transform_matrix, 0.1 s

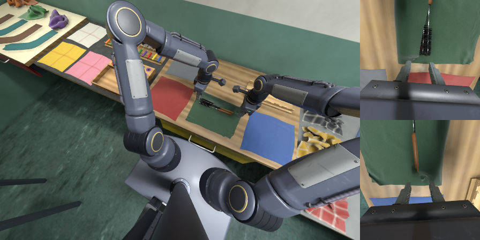R 453 -101 874, -1 0 -100, 99 12 -1, 42. L 445 138 876, 0 0 -100, -100 0 0, 42. Base. Head 30 66. Camera 25 30 1464, 35 20 -92, 50 -87 0
right matrix: -0.117 0.993 -0.005 0.453 0.993 0.117 -0.002 -0.101 -0.001 -0.005 -1.000 0.874; gripper: 0.042
left matrix: 0.003 -1.000 -0.005 0.445 -1.000 -0.003 0.003 0.138 -0.003 0.005 -1.000 0.876; gripper: 0.042
base: 0.000 0.000 0.000
head: 0.519 1.154

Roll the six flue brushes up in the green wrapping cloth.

right matrix: -0.074 0.997 0.001 0.461 0.997 0.074 0.002 -0.102 0.002 0.001 -1.000 0.874
left matrix: 0.046 -0.999 -0.002 0.455 -0.999 -0.046 -0.005 0.138 0.005 0.002 -1.000 0.876
